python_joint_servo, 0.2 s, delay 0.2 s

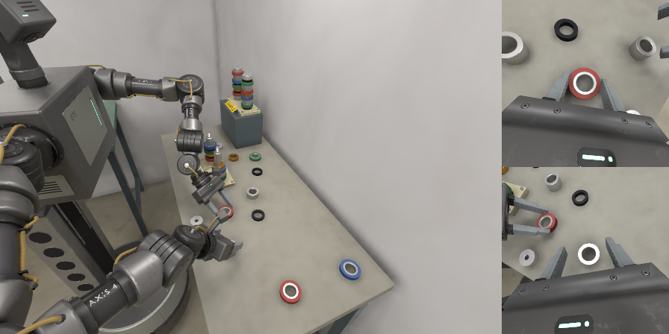R joints 71 75 -89 124 -31 -13 -98, 495 -311 65, 51 49 -71, 69 -72 0, 72. L joints 87 -5 -115 98 -34 -41 -48, 506 -157 18, 49 -51 -71, -72 -69 0, 56. Torso joints 697. Base. Camera 457 -729 667, 19 76 -62, 97 -23 1
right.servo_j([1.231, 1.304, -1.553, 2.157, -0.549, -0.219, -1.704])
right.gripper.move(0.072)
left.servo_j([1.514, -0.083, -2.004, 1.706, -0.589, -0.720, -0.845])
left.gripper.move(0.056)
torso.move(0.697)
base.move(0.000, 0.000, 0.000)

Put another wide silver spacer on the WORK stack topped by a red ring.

right.servo_j([1.231, 1.304, -1.553, 2.159, -0.549, -0.220, -1.703])
left.servo_j([1.582, -0.052, -1.945, 1.792, -0.720, -0.729, -0.709])
left.gripper.move(0.047)
